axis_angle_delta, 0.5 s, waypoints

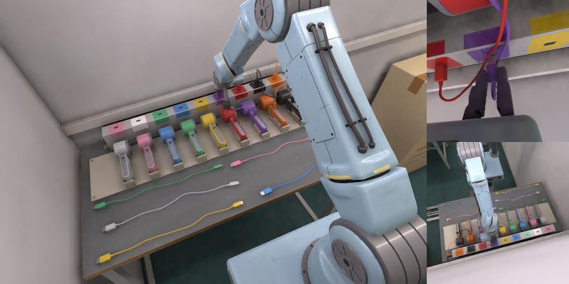R 730 9 111, 57 1 -82, -2 100 0, 15. Base. Camera 18 260 640, 65 -19 -73, -36 -93 -8

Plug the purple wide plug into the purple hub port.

position: 0.0 0.0 -1.0; gripper: 0.7
base: 0.0 0.0 0.0
